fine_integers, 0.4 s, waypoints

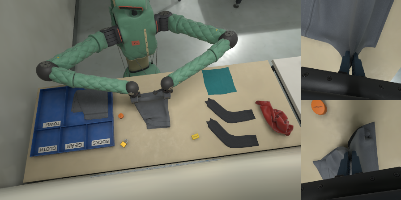R 621 -197 130, 0 0 -100, -98 21 0, 7. L 667 24 131, 0 -1 -100, -98 20 0, 8. Base. Camera 1088 -214 1237, -36 10 -93, 33 94 -2
62081,-19659,13048,-19782,24400,83,659,66739,2417,13120,19789,-24348,78,783,0,0,0

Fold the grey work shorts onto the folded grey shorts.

62054,-19637,14471,-19817,24419,74,408,66778,2484,14395,19791,-24349,44,595,5,-4,0
